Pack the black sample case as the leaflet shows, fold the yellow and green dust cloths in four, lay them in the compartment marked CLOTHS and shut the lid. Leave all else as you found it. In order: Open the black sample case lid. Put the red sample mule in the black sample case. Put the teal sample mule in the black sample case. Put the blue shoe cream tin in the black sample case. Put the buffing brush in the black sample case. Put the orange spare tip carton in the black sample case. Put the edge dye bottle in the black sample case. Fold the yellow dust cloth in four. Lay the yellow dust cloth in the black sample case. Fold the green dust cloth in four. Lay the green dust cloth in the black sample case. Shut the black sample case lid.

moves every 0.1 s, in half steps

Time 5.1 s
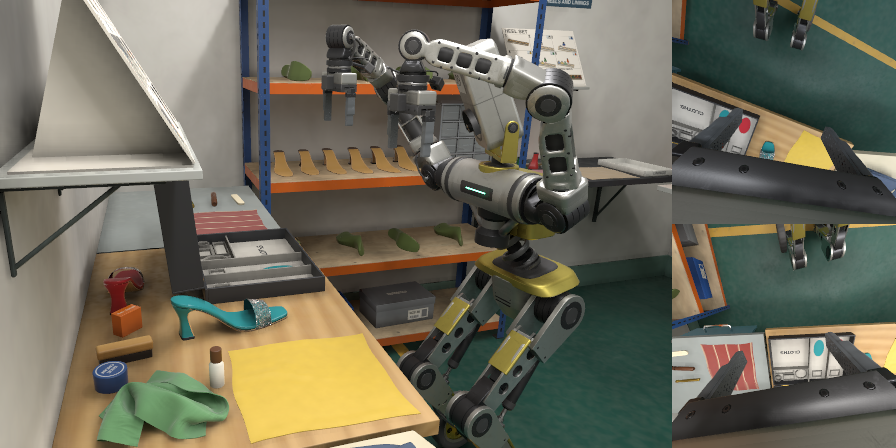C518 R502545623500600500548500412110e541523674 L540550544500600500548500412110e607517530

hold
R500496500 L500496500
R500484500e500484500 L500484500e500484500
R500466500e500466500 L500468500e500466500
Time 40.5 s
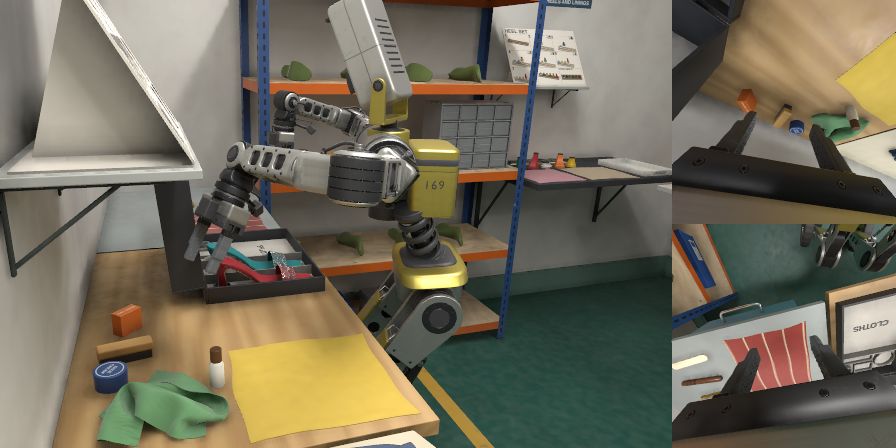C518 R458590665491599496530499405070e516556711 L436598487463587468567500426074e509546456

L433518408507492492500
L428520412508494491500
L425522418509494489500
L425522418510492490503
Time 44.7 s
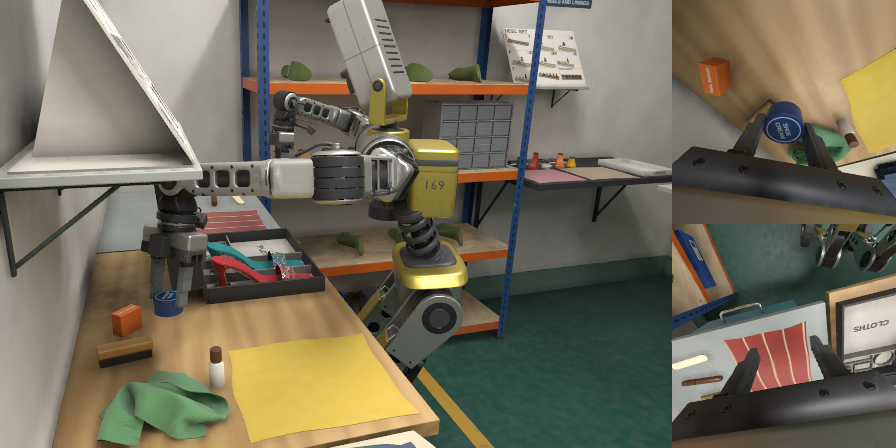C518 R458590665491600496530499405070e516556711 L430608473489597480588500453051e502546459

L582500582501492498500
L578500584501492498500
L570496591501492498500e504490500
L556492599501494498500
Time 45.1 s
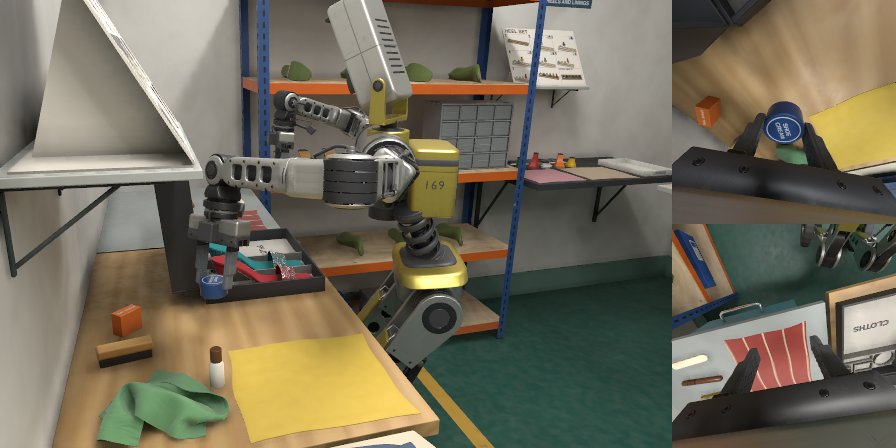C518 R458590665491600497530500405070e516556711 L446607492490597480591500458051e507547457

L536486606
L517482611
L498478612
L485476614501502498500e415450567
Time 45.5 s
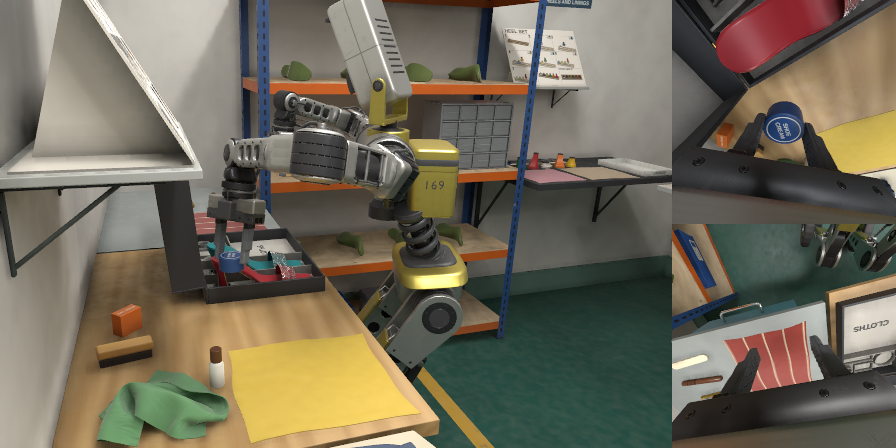C518 R458590665491600497530500405070e516556711 L448603515491597480591500458051e494539465

L477474612502504501500e421448577
L476472611502504501500
L474472610502504501500
L474474610500504500500
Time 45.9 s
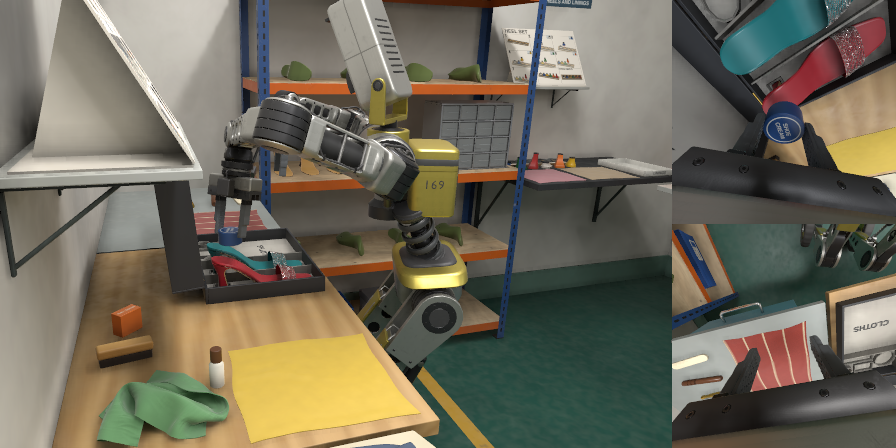C518 R458590665491600497530500405070e516556711 L443597539490597480590500456051e478530482

L477474609500504500500
L477474609502504501500
L475476608502504501500e465482597
L471486606
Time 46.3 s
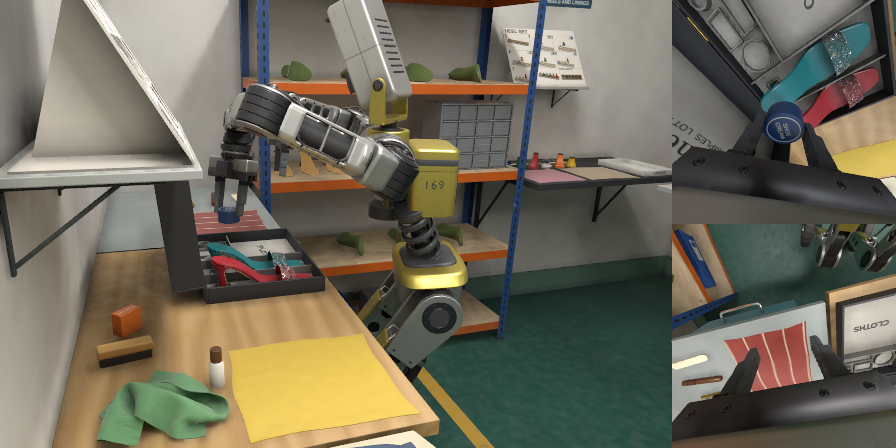C518 R458590665491600497530500405070e516556711 L437592562490597480589500454051e467526503

L466516596500492500500
L461550577502480501500
L459582548502472501500
L461596524502470501500
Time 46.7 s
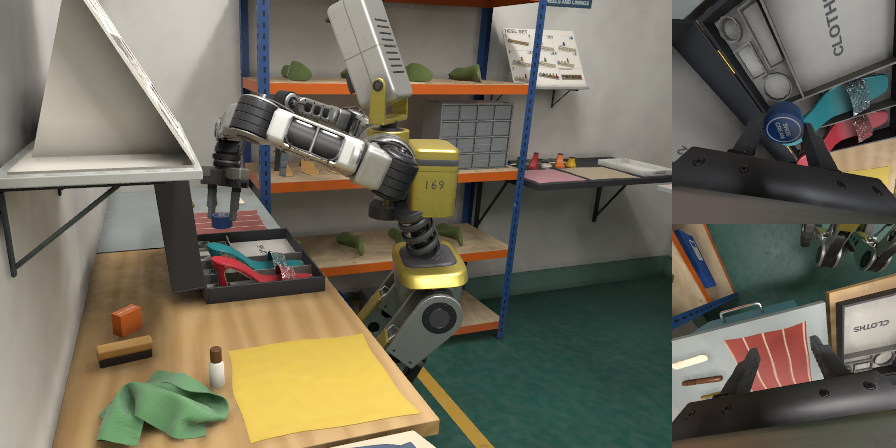C518 R458590665491600497530500405070e516556711 L430604577494598479595499468051e461532522

L469588510500474500500
L477568503499480502500
L488538500499488502500
hold
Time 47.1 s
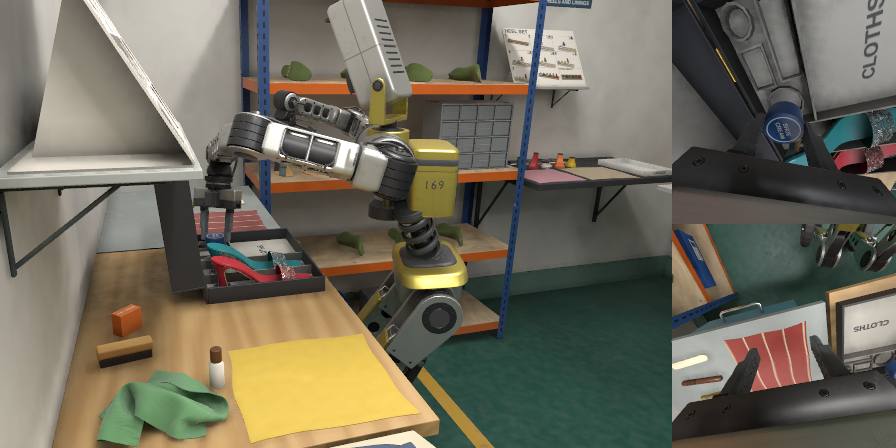C518 R458590665491600497530500405070e516556711 L425615578496597478598500480051e458541527

hold
hold
hold
L498522499
L498542499
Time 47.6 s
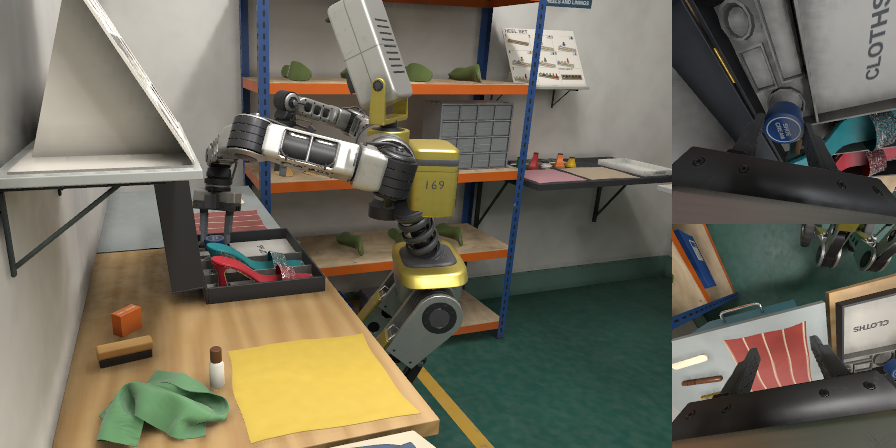C518 R458590665491600496530499405070e516556711 L425617578495597478598500480051e457542527

L500544500
L501532503
L502526501
L500520500
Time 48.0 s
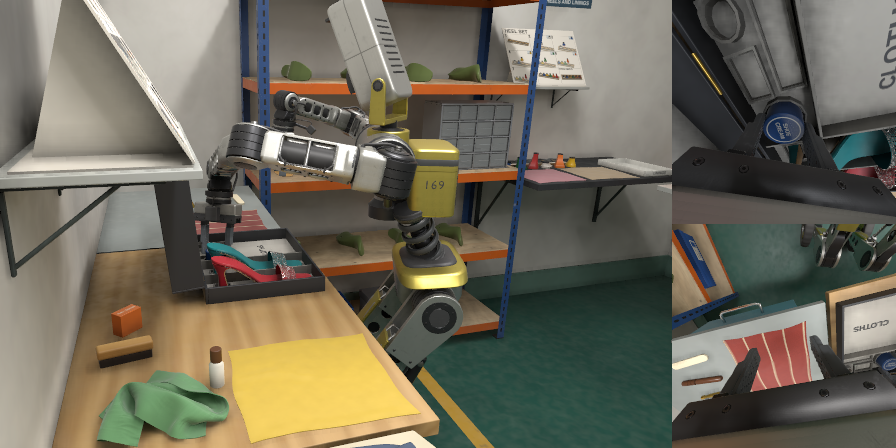C518 R458590665491600497530499405070e516556711 L425625578496597478598500480051e457546528

L500512500
hold
hold
L500502500500500500510
L500502500500500500508
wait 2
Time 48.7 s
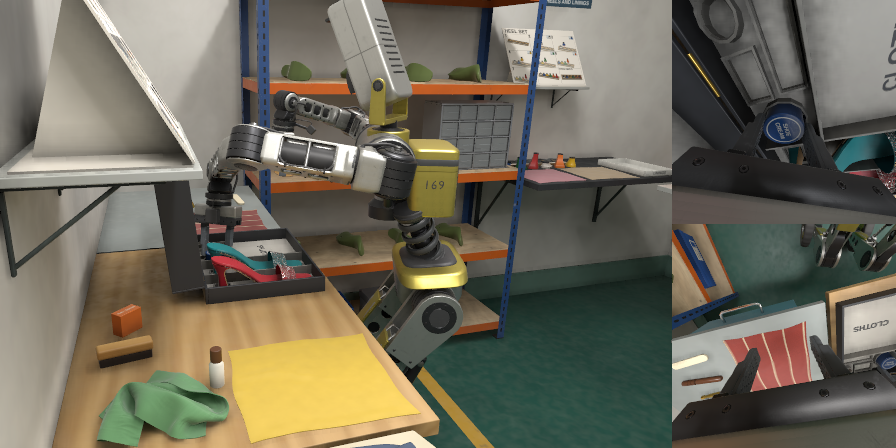C518 R458590665491600497530500405070e516556711 L425626578495597478598500480051e456547529

hold
hold
hold
hold
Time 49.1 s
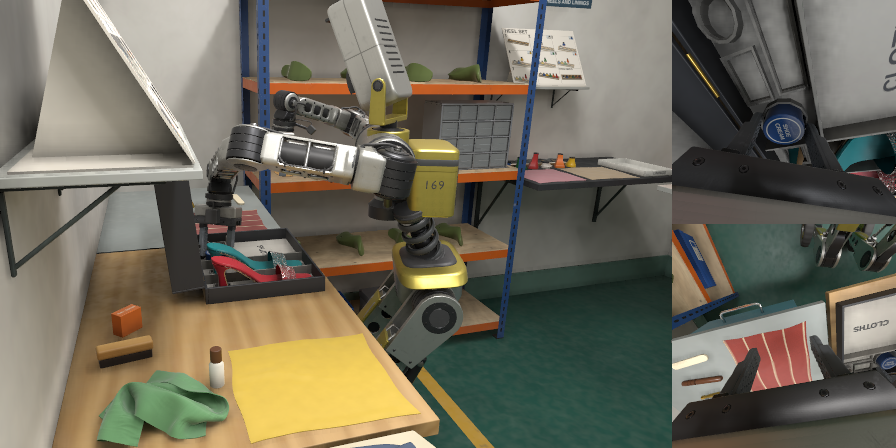C518 R458590665491600497530499405070e516556711 L425627578495597478598500480059e456547529

L500482500
L502452501e506466497
L517426498495504501500
L543416497486512504500
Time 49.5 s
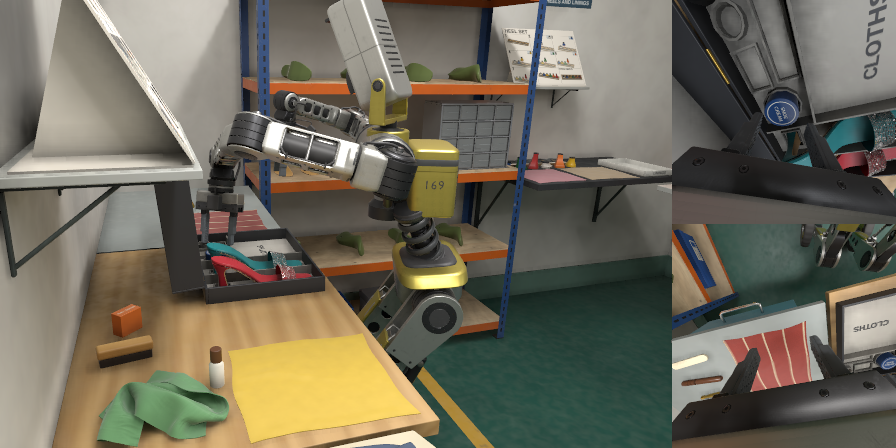C518 R458590665491600497530499405070e516556711 L428615577494597475597500478059e458541528

L561416487482518503500
L565422468484524504500
L553444440493528500497
L537474413505530496500
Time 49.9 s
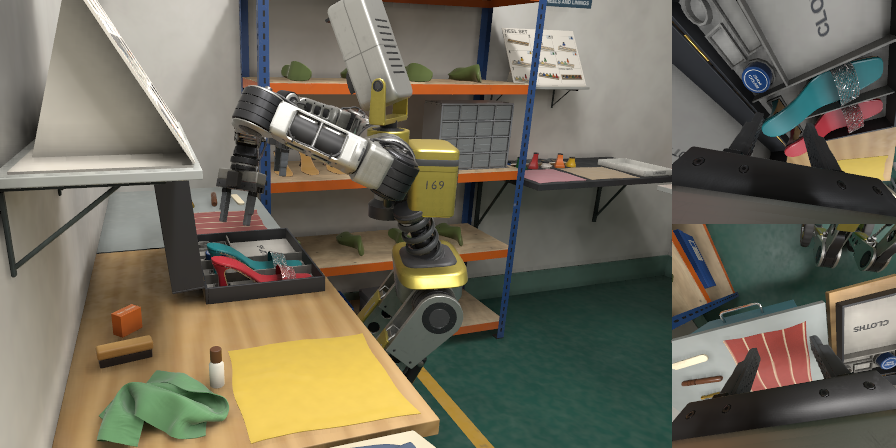C518 R458590665491599496530499405070e516556711 L440601569486594470591500460056e462528521

L523498396513532494500
L516506392515532490500e543506361
L517508394513530489500
L517508394513530489500
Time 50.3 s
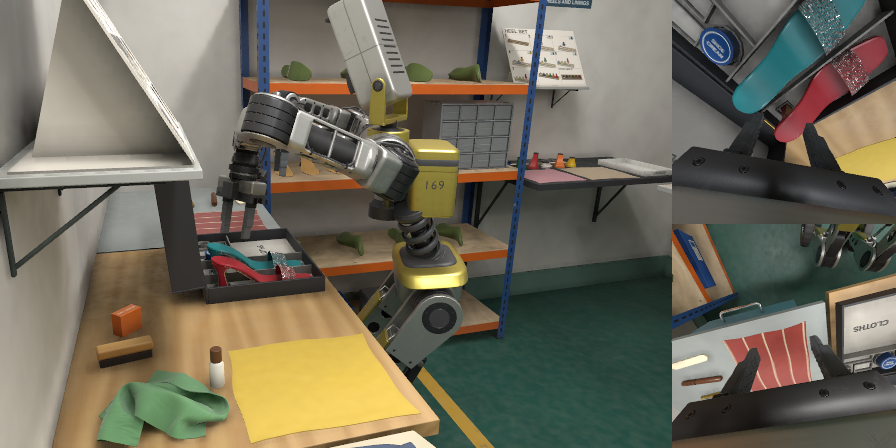C518 R458590665491599496530499405070e516556711 L443602548486597482581500442056e471529492

L518508393514530487497
L517506390512532486500
L516506392511532485500
L514508392510530487500e586542427
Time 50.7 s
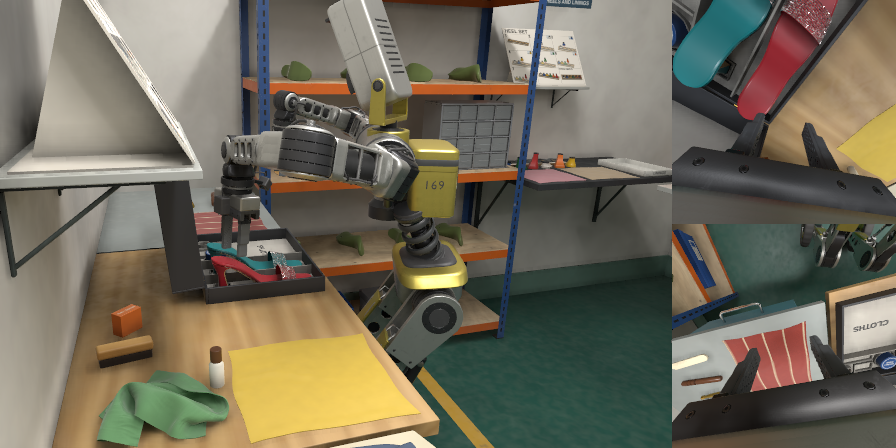C518 R458590665491599496530499405070e516556711 L448604522494600496563500423053e489538468

L503510391509526489500e578536445
L489512390505524491500
L470516395501520494500
L453518401499514497500
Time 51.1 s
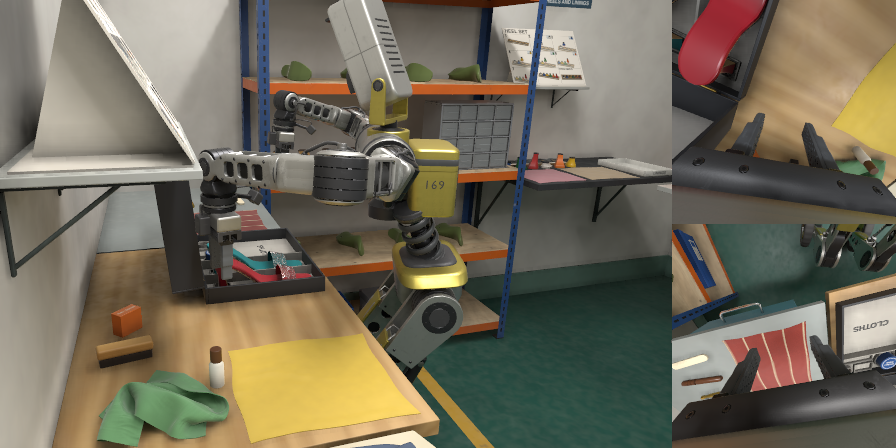C518 R458590665491599496530499405070e516556711 L444607500499600500550501414053e503546459

L440520408497508501500
L427522414497504505500
L420522419496502507500
L418522423495500509500e459494520
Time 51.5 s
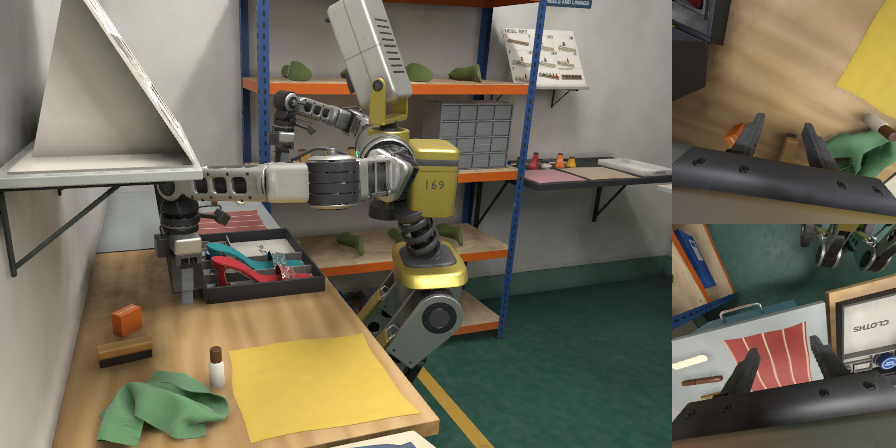C518 R458590665491600497530500405070e516556711 L429611481497600499548501412053e500548459

L417522424495500509500
L417520424495500509500
L424520431496500507500
L439516446496500507500
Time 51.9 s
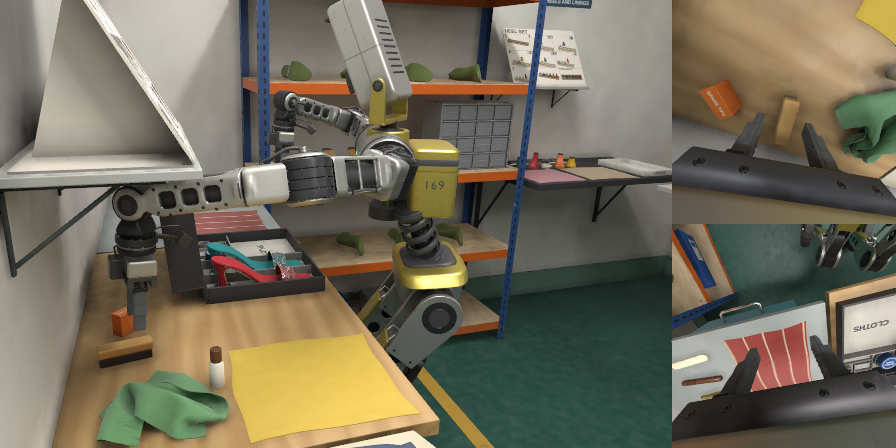C518 R458590665491600497530500405070e516556711 L414615467493600497548501412053e490549465

L459510467
L479504488
L492500498
hold
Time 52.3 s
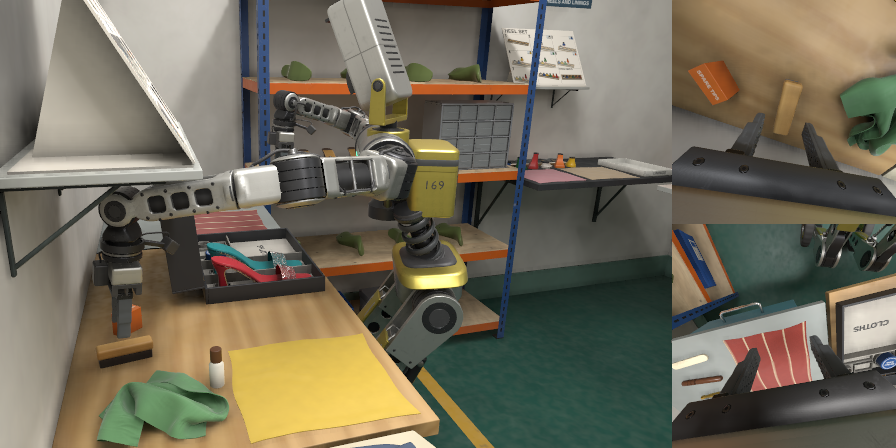C518 R458590665491600497530500405070e516556711 L409617462491599495548500412053e485550468

hold
hold
L502522501497502501490
L503540499497502501489
L502544497
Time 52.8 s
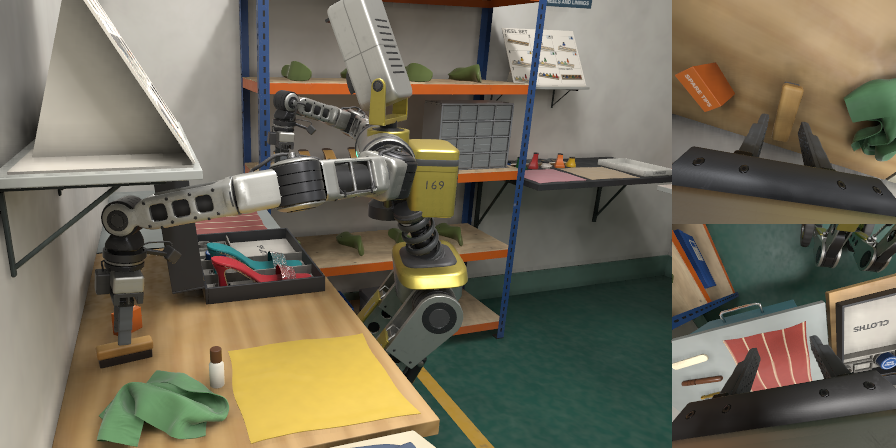C518 R458590665491600497530499405070e516556711 L409622462490599494548499412042e485551468

L501532498
hold
L500504500
hold
L500500500500500500460
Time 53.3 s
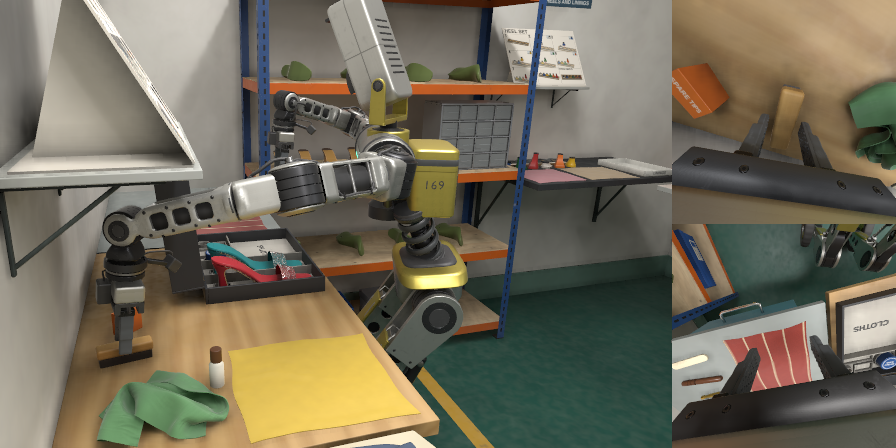C518 R458590665491600497530499405070e516556711 L409625462490599494548500412042e485553468

L499500502500500500460
L500500500500500500460
L500500500500500500490
L500500500500500500490
L500500500500500500490
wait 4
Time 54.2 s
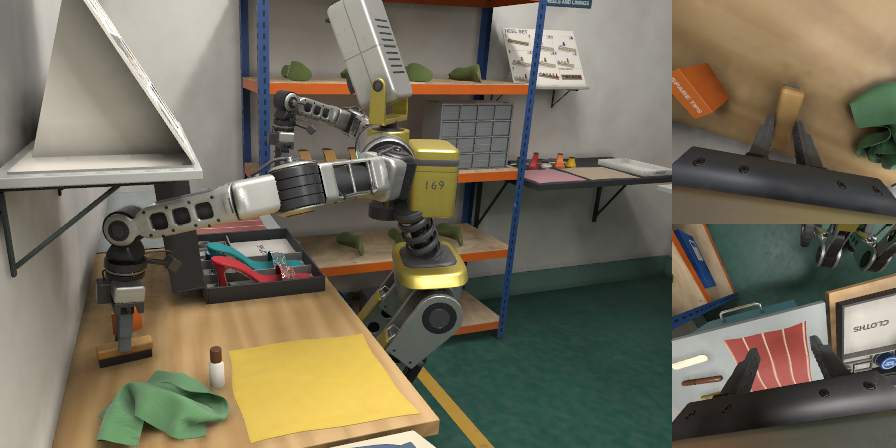C518 R458590665491600497530499405070e516556711 L409625462490599494547500412027e485553468

L502470504
L509444512500496500500
L532442541500486500500
L555460569500476500500
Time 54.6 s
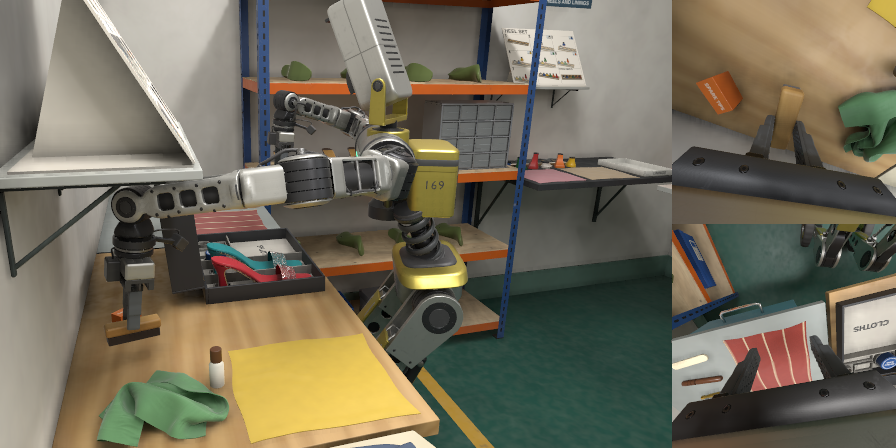C518 R458590665491600497530499405070e516556711 L414616468490599493553499415027e489549466

L568468583500472500500e546474476
L568470586501472498500
L570470587501470498500
L568470586501470498500
